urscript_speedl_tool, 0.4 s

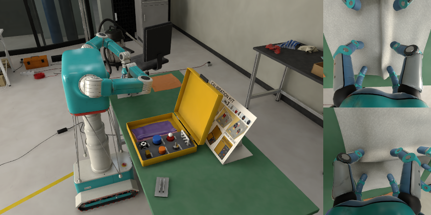R -236 932 1626, -8 97 22, 45 -16 88, 78, tips 0 -45 124, 46 0 123, 0 46 123, -46 0 123. L -278 932 1751, 7 97 -22, -45 -17 -88, 78, tips 0 46 123, 46 0 123, 0 -46 123, -45 0 123. Base. Camera 952, 0 56 83, 100 1 0

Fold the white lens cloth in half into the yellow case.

speedl(in_tool([0.000, 0.003, 0.000, 0.08, 0.10, 0.03]), a=5) # right
rq_move(95) # right
set_thumb([0.000, -0.005, 0.002]) # right
set_index([0.000, 0.000, 0.000]) # right
set_middle([0.000, 0.000, 0.000]) # right
set_ring([0.000, 0.000, 0.000]) # right
speedl(in_tool([0.002, 0.000, 0.000, -0.10, -0.10, -0.04]), a=5) # left
rq_move(94) # left
set_thumb([0.000, 0.000, 0.000]) # left
set_index([0.000, 0.000, 0.000]) # left
set_middle([0.000, -0.002, -0.001]) # left
set_ring([-0.005, 0.000, 0.000]) # left
set_base([0.000, 0.000, -0.002])
